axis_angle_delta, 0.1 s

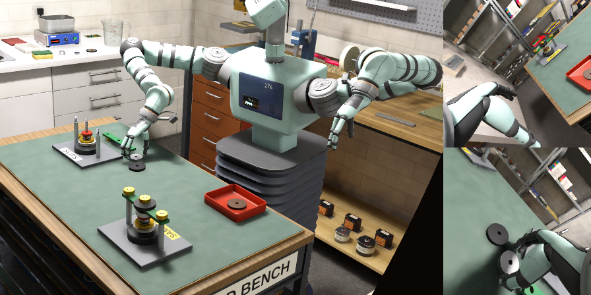R 473 -208 35, 2 0 -100, 99 -13 2, 55, tips 13 6 104, 20 73 105, 5 73 105. L 397 460 281, 0 0 -100, -100 0 0, 81, tips 13 10 103, 18 -89 104, 3 -90 105. Camera 1547 996 767, -72 -57 -40, -64 76 7

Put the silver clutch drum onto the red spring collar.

right position: 0.0 -0.1 -0.9; gripper: 4.3; thumb: 0.0 0.6 0.0; index: 0.0 -0.6 0.0; middle: 0.0 -0.5 0.0
left position: 0.0 0.0 0.0
